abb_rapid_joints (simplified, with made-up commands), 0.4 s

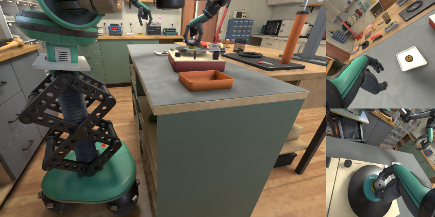R joints 102 26 -89 48 128 -98 -96, 577 -141 967, 0 0 -100, -53 85 0, 32, tips 14 22 124, 23 69 126, 5 69 125, -10 42 56, -22 42 51. L joints 86 76 -55 118 74 -83 40, 500 298 1049, 0 0 -100, -100 0 0, 35, tips 15 -22 124, 24 -72 125, 6 -72 125, -10 -40 66, -21 -39 60. Torso joints 213. Base. Camera 18 -861 1057, 42 78 -47, 88 -47 1
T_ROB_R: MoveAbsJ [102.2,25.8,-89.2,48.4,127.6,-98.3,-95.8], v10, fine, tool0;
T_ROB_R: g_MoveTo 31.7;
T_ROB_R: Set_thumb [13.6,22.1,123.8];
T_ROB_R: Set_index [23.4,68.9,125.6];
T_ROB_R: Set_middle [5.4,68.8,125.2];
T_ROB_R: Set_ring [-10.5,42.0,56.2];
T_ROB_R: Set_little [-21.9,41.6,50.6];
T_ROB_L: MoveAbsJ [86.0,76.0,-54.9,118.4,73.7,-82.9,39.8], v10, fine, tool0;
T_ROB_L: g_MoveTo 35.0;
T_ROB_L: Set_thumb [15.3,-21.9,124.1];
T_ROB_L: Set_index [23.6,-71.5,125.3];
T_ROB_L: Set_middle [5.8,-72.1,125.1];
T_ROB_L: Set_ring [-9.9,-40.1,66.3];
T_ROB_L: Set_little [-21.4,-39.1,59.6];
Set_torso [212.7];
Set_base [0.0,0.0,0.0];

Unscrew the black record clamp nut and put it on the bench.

T_ROB_R: MoveAbsJ [101.9,30.2,-88.6,54.4,127.3,-92.3,-86.3], v60, fine, tool0;
T_ROB_R: g_MoveTo 34.2;
T_ROB_R: Set_thumb [13.6,21.0,123.8];
T_ROB_R: Set_index [23.6,69.9,125.6];
T_ROB_R: Set_middle [5.4,69.9,125.2];
T_ROB_R: Set_ring [-10.4,41.2,56.2];
T_ROB_R: Set_little [-21.5,41.6,50.6];
T_ROB_L: MoveAbsJ [86.1,75.8,-54.9,118.3,73.6,-83.0,39.9], v10, fine, tool0;
T_ROB_L: Set_thumb [15.4,-21.7,124.1];
T_ROB_L: Set_index [23.5,-71.3,125.4];
T_ROB_L: Set_middle [5.8,-72.3,125.2];
T_ROB_L: Set_ring [-9.9,-40.1,66.5];
T_ROB_L: Set_little [-21.1,-38.9,60.1];
